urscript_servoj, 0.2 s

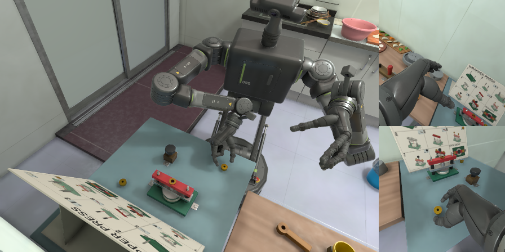R joints 95 20 -104 129 34 -109 172, 454 -35 815, 48 37 -79, 61 -79 0, 29, tips 15 16 124, 15 76 126, 6 44 74, -10 41 66, -21 39 60. L joints 63 35 -16 131 37 -90 102, 534 159 1094, 55 -73 -40, -82 -57 -9, 96, tips 15 12 123, 21 -106 124, 4 -106 125, -13 -107 122, -28 -104 102. Torso joints 176. Camera 998 -26 1515, -68 -20 -71, -34 94 6
servoj([1.6653, 0.3542, -1.8233, 2.2540, 0.5915, -1.8945, 3.0080]) # right
rq_move(179) # right
set_thumb([0.015, 0.016, 0.124]) # right
set_index([0.015, 0.076, 0.126]) # right
set_middle([0.006, 0.044, 0.074]) # right
set_ring([-0.010, 0.041, 0.066]) # right
set_little([-0.021, 0.039, 0.060]) # right
servoj([1.0963, 0.6154, -0.2797, 2.2921, 0.6390, -1.5627, 1.7732]) # left
rq_move(0) # left
set_thumb([0.015, 0.012, 0.123]) # left
set_index([0.021, -0.106, 0.124]) # left
set_middle([0.004, -0.106, 0.125]) # left
set_ring([-0.013, -0.107, 0.122]) # left
set_little([-0.028, -0.104, 0.102]) # left
set_torso([0.176])

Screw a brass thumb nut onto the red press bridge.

servoj([1.6447, 0.3464, -1.8410, 2.2256, 0.5634, -1.8760, 3.0074]) # right
rq_move(183) # right
set_thumb([0.015, 0.015, 0.124]) # right
set_index([0.015, 0.072, 0.126]) # right
set_middle([0.006, 0.043, 0.075]) # right
set_ring([-0.010, 0.041, 0.065]) # right
